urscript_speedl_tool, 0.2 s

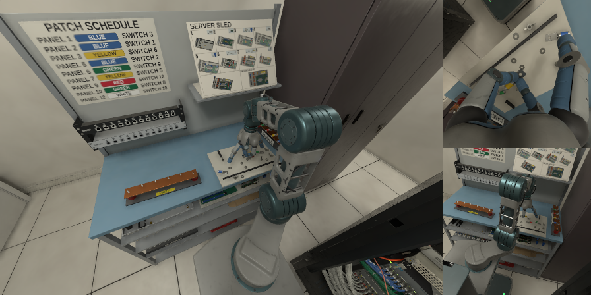R 129 563 528, 0 100 1, -49 0 87, 0, tips 0 -9 157, 103 0 153, 0 9 157, -105 0 152. Base. Camera 675, 0 70 71, 100 0 0

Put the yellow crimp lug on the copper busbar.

speedl(in_tool([0.279, 0.045, -0.026, 0.00, 0.03, 1.23]), a=5)
rq_move(255)
set_thumb([0.000, 0.000, 0.000])
set_index([0.000, 0.000, 0.000])
set_middle([0.000, 0.000, 0.000])
set_ring([0.000, 0.000, 0.000])
set_base([0.000, 0.000, 0.00])
